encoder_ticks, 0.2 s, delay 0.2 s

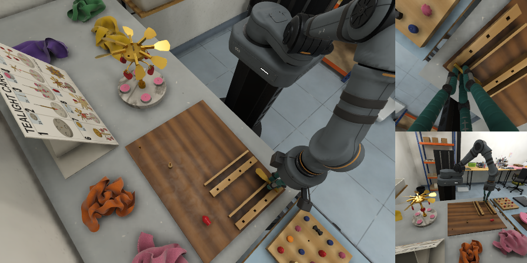R joints -73 32 39 108 -11 39 126, 381 390 43, 1 -1 -100, 100 -6 1, 14. Torso joints 714. Base. Camera 708 310 700, -35 -29 -89, -75 66 8
1213,2412,2490,3272,1922,2490,3479,14,714,0,0,2048

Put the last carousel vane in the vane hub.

1224,2405,2447,3279,1913,2531,3447,8,714,0,0,2048
